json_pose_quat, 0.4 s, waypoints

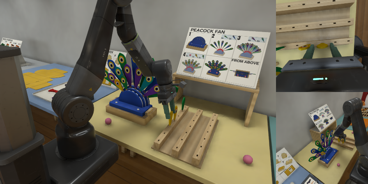R 423 -245 116, -1 -28 -96, -100 0 1, 54. Base. Camera -319 -504 557, 79 47 -40, 53 -85 3
{"arm": {"position": [0.423, -0.245, 0.116], "rotation": [0.101, 0.700, -0.701, 0.096], "gripper": 0.054}, "base": [0.000, 0.000, 0.000]}

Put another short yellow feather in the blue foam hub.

{"arm": {"position": [0.423, -0.246, 0.110], "rotation": [0.102, 0.701, -0.699, 0.098]}}
